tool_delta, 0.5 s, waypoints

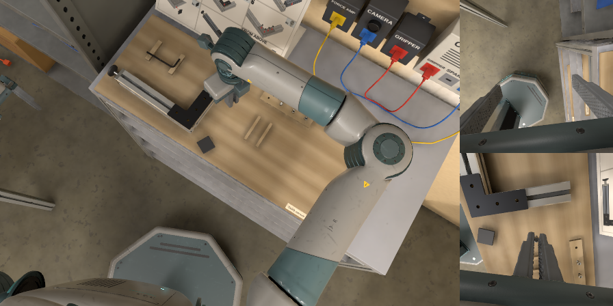R 16 924 369, 0 100 0, 79 -1 61, 9. L -479 827 257, 0 100 0, 56 0 83, 128. Base. Camera 1867, 1 97 24, 100 -1 0

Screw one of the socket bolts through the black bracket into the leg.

R535389502501499455491 L500500500 B500500500
